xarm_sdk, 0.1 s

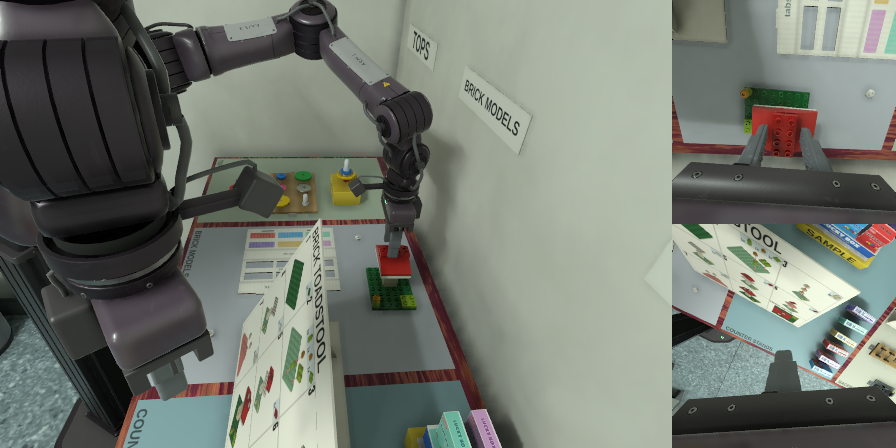R 515 -200 360, 0 0 -100, 91 -42 0, 0. L 530 336 118, 0 -1 -100, -49 87 0, 41. Base. Camera 699 -300 642, -34 73 -59, 89 45 4
right.set_servo_cartesian([515.4, -199.9, 360.4, 179.9, 0.3, 65.5])
right.set_gripper_position(0)
left.set_servo_cartesian([529.7, 336.2, 118.1, -179.9, -0.3, -150.4])
left.set_gripper_position(314)
base.move(0.0, 0.0, 0.0)

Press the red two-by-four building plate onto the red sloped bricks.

right.set_servo_cartesian([515.6, -199.9, 360.2, 179.8, 0.2, 65.5])
right.set_gripper_position(8)
left.set_servo_cartesian([532.3, 336.6, 120.1, -179.9, -0.4, -150.4])
left.set_gripper_position(5)
base.move(-0.1, 0.0, 0.0)
